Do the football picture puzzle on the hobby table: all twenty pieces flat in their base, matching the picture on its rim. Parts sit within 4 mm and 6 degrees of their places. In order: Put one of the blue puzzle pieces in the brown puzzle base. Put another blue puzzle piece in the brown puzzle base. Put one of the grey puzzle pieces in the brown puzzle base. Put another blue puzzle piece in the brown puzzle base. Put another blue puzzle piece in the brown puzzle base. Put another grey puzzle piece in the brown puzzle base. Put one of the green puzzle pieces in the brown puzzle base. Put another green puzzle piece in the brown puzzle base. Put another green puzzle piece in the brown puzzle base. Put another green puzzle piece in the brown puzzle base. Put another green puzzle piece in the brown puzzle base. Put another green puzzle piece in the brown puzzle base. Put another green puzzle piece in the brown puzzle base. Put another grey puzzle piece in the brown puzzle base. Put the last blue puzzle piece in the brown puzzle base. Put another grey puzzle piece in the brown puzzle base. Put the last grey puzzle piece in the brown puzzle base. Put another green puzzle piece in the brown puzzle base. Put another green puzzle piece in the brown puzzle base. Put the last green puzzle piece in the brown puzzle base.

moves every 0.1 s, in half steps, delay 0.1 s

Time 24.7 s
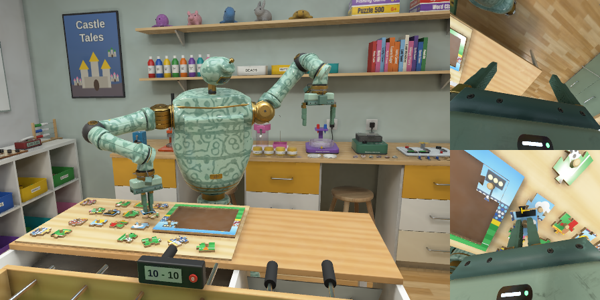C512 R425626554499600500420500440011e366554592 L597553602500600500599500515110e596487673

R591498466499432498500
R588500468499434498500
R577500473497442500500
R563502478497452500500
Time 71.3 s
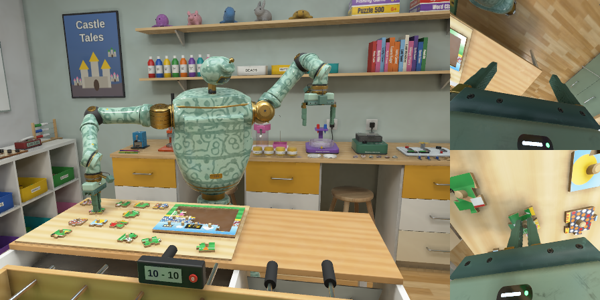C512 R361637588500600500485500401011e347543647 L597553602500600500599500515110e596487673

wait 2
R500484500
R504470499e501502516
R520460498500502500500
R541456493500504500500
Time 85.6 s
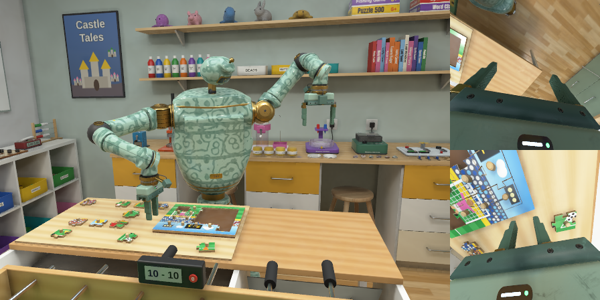C512 R426628541500600500470500404034e373553585 L597553602500600500599500515110e596487673

R438502436497464500500
R454504452498472501500
R471510469498482501500
R483512483498490501500
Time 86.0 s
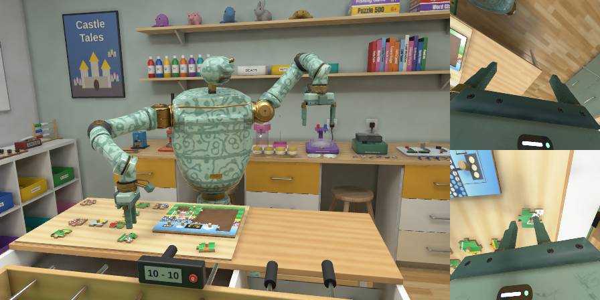C512 R412628526500600500497500400034e374552584 L597553602500600500599500515110e596487673

R492510491
R498506497500498500500
hold
hold
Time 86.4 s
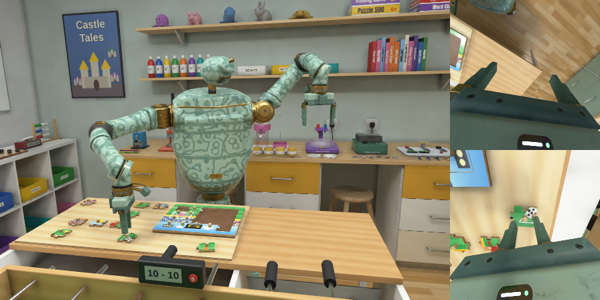C512 R410631524500600500502500400034e375553583 L597553602500600500599500515110e596487673

hold
hold
R500514503
R498528504
R497528502
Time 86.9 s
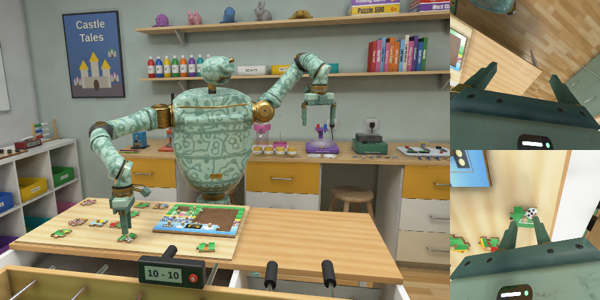C512 R410632524500600500502500400034e375554583 L597553602500600500599500515110e596487673

R498520501
hold
hold
hold
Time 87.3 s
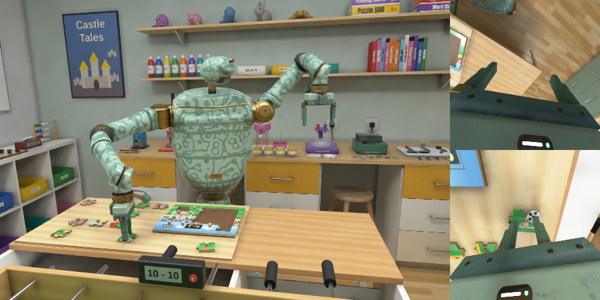C512 R410637524500600500502500400034e376556583 L597553602500600500599500515110e596487673

R500500500500500500466
hold
hold
hold
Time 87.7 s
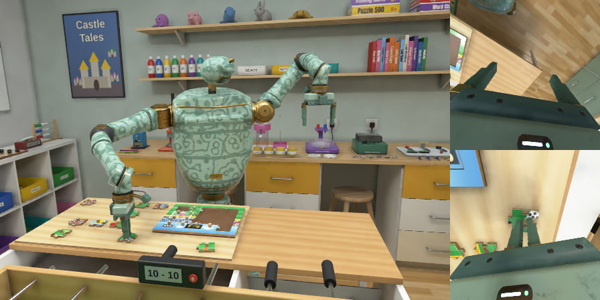C512 R410637524500600500502500400010e376556583 L597553602500600500599500515110e596487673

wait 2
R498486501
R502470503500502500500
R515458514500510500500
R532454529500520500500
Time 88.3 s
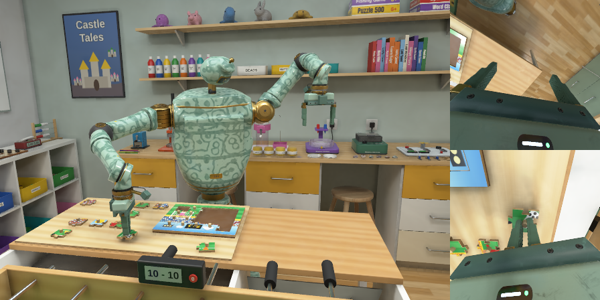C512 R410632525500600500500500400010e375555583 L597553602500600500599500515110e596487673

R555466544500534500500
R574482561503548500500
R586492571503556500500
R595496577502560499500
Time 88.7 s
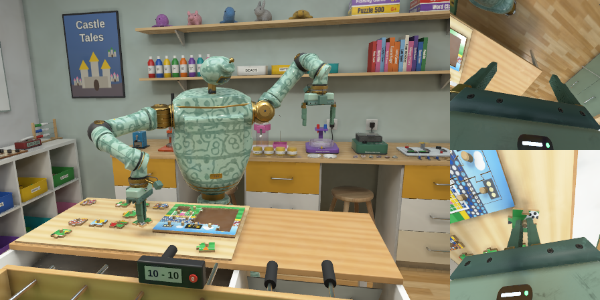C512 R424626535500600500470500405010e374552584 L597553602500600500599500515110e596487673

R598500581502562499500
R598500581502564499500
R598500581500564500500
R598500581500564500500
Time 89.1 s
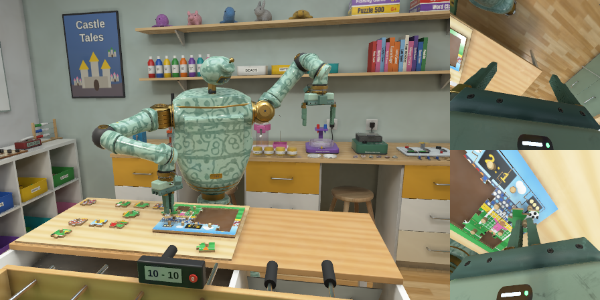C512 R446626553500600500430500429010e379557581 L597553602500600500599500515110e596487673

R598500581502564499500
R594500576502562499500
R584500568502554499500
R569502557502544499500
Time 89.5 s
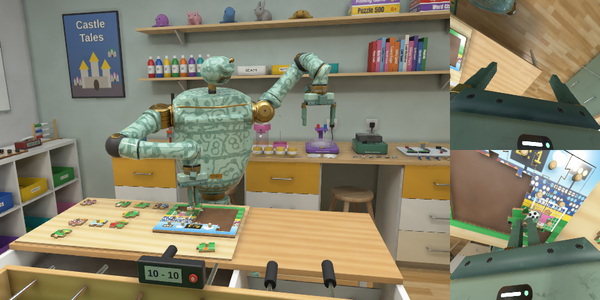C512 R467626570500600500405500468010e393565574 L597553602500600500599500515110e596487673

R547508540500532500500
R529512524500520500500
R514510512502510499500
R505506507
